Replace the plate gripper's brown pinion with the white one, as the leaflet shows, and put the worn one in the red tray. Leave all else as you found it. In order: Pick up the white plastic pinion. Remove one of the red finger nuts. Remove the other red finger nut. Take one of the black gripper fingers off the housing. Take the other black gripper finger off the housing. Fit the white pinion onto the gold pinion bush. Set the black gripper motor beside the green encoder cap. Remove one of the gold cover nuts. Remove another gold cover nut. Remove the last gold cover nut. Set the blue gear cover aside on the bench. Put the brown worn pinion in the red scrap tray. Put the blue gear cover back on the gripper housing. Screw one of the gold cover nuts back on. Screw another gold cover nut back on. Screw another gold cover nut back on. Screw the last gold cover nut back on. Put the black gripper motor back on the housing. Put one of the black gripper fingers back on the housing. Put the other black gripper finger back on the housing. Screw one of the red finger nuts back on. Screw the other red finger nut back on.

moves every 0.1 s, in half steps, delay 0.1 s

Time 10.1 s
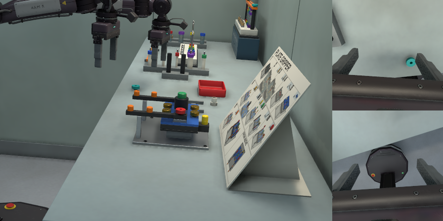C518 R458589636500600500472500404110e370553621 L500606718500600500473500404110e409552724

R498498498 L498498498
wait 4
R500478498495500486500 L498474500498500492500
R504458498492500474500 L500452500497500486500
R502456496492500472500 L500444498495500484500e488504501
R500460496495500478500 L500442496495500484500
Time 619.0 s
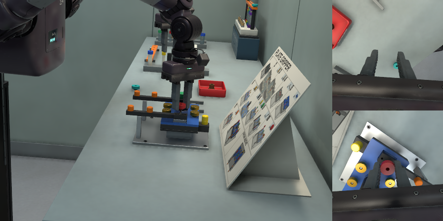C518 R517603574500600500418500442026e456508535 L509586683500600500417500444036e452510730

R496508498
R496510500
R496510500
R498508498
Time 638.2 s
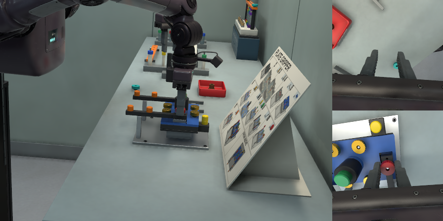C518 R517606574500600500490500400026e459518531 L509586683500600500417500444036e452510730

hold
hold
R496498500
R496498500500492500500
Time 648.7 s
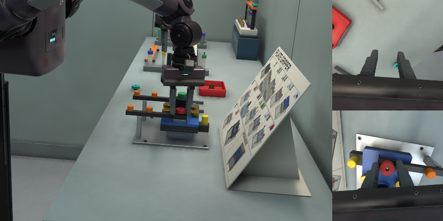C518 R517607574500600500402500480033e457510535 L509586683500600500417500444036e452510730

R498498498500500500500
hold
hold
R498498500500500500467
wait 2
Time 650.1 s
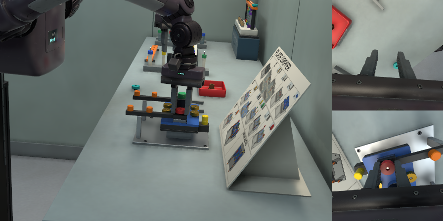C518 R517606574500600500406500535026e458513533 L509586683500600500417500444036e452510730

R498500498500608500500
R496500498500608500500e504508500
R496500498500610500500e502496506
R496500498500610500500e502496506
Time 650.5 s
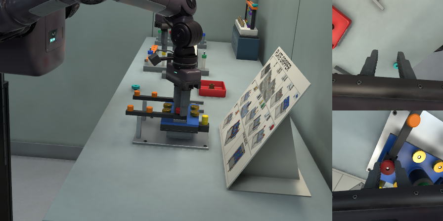C518 R517606574500600500463500593026e459517531 L509586683500600500417500444036e452510730

R496500498500608500500e504502504
R496500498500608500500e504504504
R496500498500610500500e504504504
R496500498500610500500e506502506
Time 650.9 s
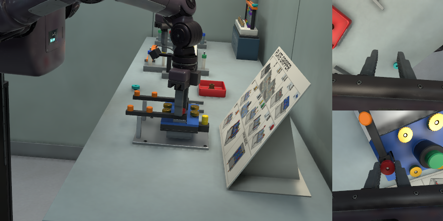C518 R517607574500600501544499590026e458517531 L509586683500600500417500444036e452511730

R498500498500608500500e506502506
R498500498500608500500e506504506
R496500498500610500500e506504506
R496500498500602500500e506502506
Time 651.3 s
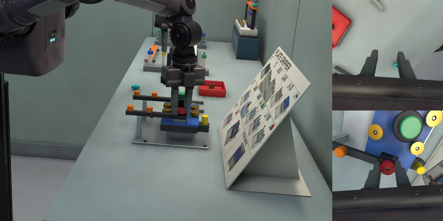C518 R517607574500600501596499528026e458517531 L509586683500600500417500444036e452511730

R496500498500586502500
R496500498500576500500e506504506
R498500498500574500500e503498508
R498498500500574500500
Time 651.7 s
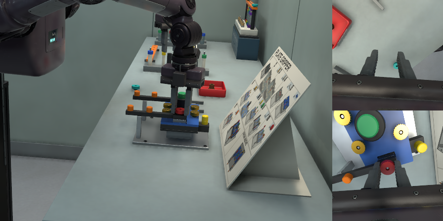C518 R517607574500600500593500464025e458517531 L509586683500600500417500444036e452511730

R498498500500574500500e504498506
R498498498500562500500
R498498498500494500500
hold
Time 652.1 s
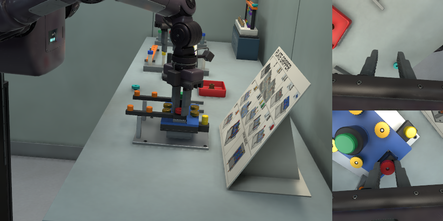C518 R517607574500600500569500428025e459517531 L509586683500600500417500444036e452510730

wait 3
R496498500500498500515
R496498500500498500511
hold
hold
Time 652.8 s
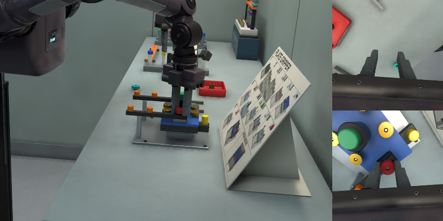C518 R517607574500600500576500436025e459517531 L509586683500600500417500444036e452510730

hold
hold
R498498498
R498474498
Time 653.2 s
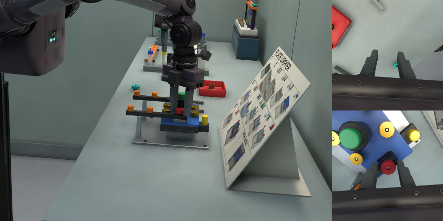C518 R517606574500600500577500436036e459516531 L509586683500600500417500444036e452510730

R496444496e485466509
R482426479e468452496
R465424457e451446480
R453440434e441458461
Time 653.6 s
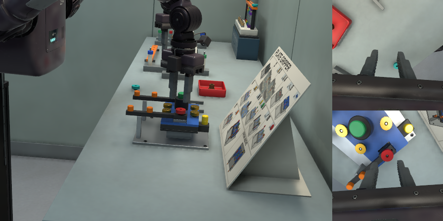C518 R514594571500600500577500436036e454510531 L509586683500600500417500444036e452510730

R444460422e436478447
R438478415e434494439
R438488413500500500500e434504439
R438494415e434510441
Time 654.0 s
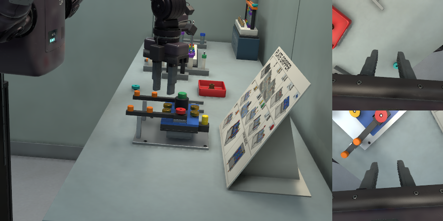C518 R502586554500600500577500436036e440504519 L509586682500600500417500444036e452511730

R438498417e436516447
R443498426e443518458
R453500436e452518468
R471500462
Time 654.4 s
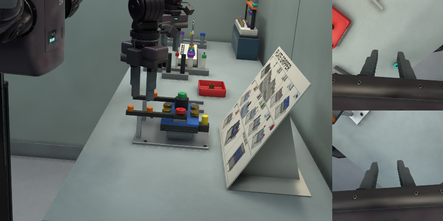C518 R490586537501600500577500436036e424507506 L509586682500600500417500444036e452511730

hold
hold
hold
hold
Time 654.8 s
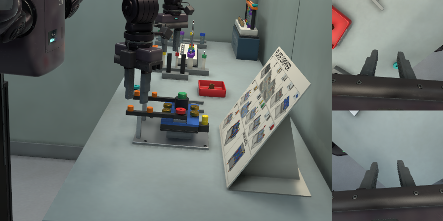C518 R488586533500600500577500436036e420509504 L509586682500600500417500444036e452511730

hold
R506498523500494500500
R518498550500486500500
R527498572500480500500
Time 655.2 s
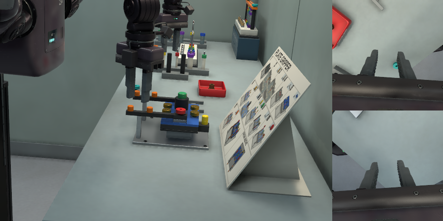C518 R489586537500600500579500439036e421508505 L509586682500600500417500444036e452511730

R532498585500478500500
R535498591500478500500e562476555
R535498593502478500500e562478559
R533500593502476500500e560486561
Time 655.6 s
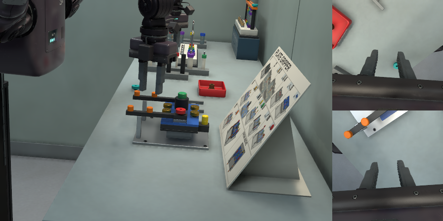C518 R497586556500600500588500453036e433504514 L509586682500600500417500444036e452510730

R533502591500476498500e557492564
R535502591500478498500e555494568
R535504591502478500500e553498572
R535506591502476500500
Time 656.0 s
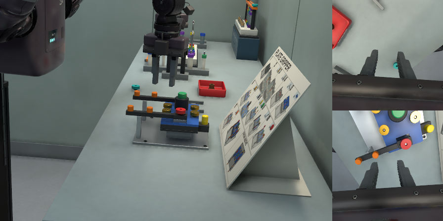C518 R505587576500600500595500469036e445501528 L509586683500600500417500444036e452511730

R533510589500476498500
R533514589500476498500
R534520587500478498500
R532530583502478498500
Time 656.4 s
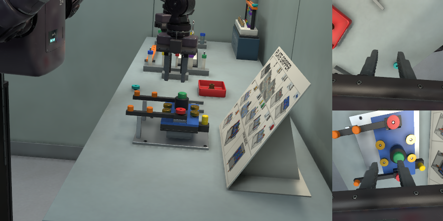C518 R513590597500600500599500487036e455502546 L509586683500600500417500444036e452511730

R529540574502476500500e532526579
R518552552500476500500
R508556527500478498500
R502548506502484498500
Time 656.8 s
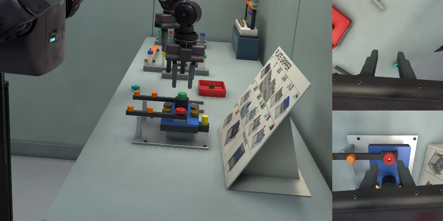C518 R518600611499600500600501505036e462507562 L509586683500600500417500444036e452510730

R498534498502490498500
R498518496
hold
hold
